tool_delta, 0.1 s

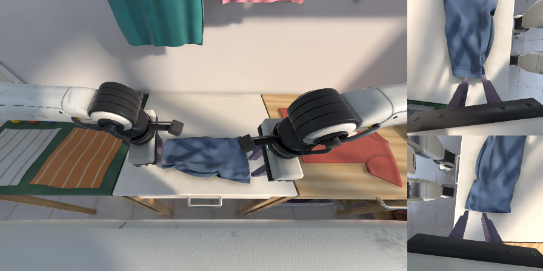R 158 395 167, 0 99 14, 1 -14 99, 39. L -141 405 212, -1 98 19, 11 19 -98, 39. Base. Head 0 55. Camera 1282, 0 81 58, 100 0 0

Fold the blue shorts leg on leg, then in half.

R492504487502500500500 L500498498498498482500 B500500500
